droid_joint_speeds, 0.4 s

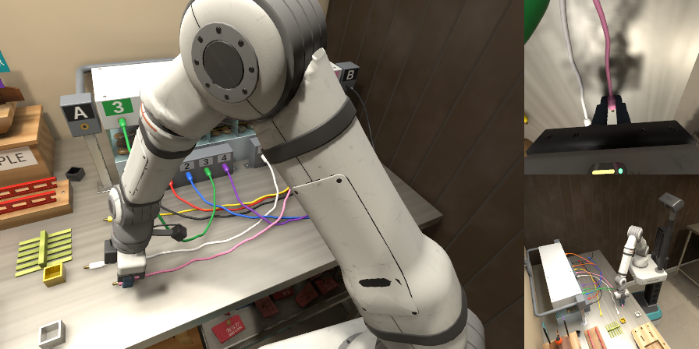R joints -46 35 115 30 22 -76, 384 403 16, -2 26 -97, -100 -9 0, 13. Torso joints 508. Base. Camera -1 259 615, 71 -25 -65, -28 -96 7

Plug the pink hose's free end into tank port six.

[0.07, -0.25, 0.23, -0.02, 0.01, 0.04, 1.00, 0.000, 0.000, 0.000, 0.000]
